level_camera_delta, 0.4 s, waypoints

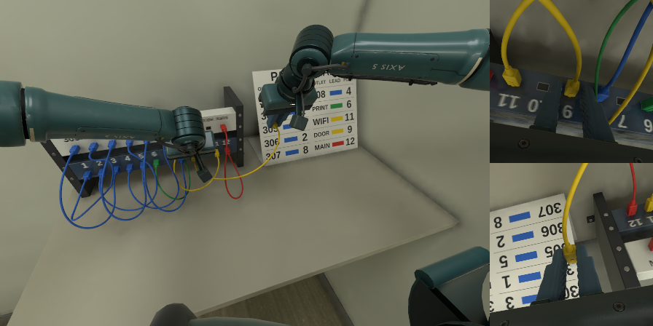R 76 247 472, -15 85 50, -96 0 -29, 13. L -146 346 461, -19 77 61, -96 -1 -28, 23. Base. Head -17 39. Camera 445, 0 63 78, 100 0 0

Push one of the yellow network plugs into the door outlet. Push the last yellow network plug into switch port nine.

R456503490500500500494 L508447459500500500501 B500500500
